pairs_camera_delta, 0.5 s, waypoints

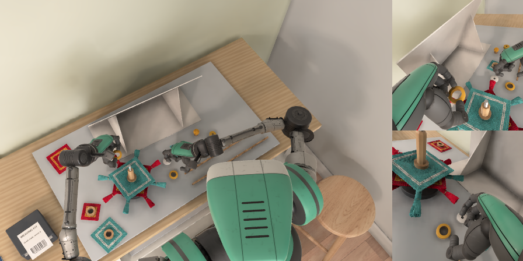R -79 136 1521, -24 66 71, -83 -51 20, 27, tips 16 18 107, 16 75 108, 6 44 74, -10 40 66, -21 39 60. L -267 87 1370, 32 50 80, -13 86 -49, 16, tips 17 -25 107, 17 -67 108, 6 -45 63, -10 -42 56, -22 -41 51. Base. Camera 2261, 8 -47 -88

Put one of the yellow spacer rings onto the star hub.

R: position x=+0 y=+0 z=+0 grip=+1 thumb thumb_x=+0 thumb_y=+0 thumb_z=+0 index index_x=+0 index_y=+0 index_z=+0 middle middle_x=+0 middle_y=+0 middle_z=+0 ring ring_x=+0 ring_y=+0 ring_z=+0 little little_x=+0 little_y=+0 little_z=+0 | L: position x=+41 y=+32 z=-8 rotation rx=-0.2 ry=+1.5 rz=+2.2 grip=-15 thumb thumb_x=+0 thumb_y=-8 thumb_z=-4 index index_x=+1 index_y=+10 index_z=-5 middle middle_x=+0 middle_y=+0 middle_z=+0 ring ring_x=+0 ring_y=-1 ring_z=-1 little little_x=+0 little_y=+0 little_z=+0 | base forward=+0 left=+0 turn_left=+0.0
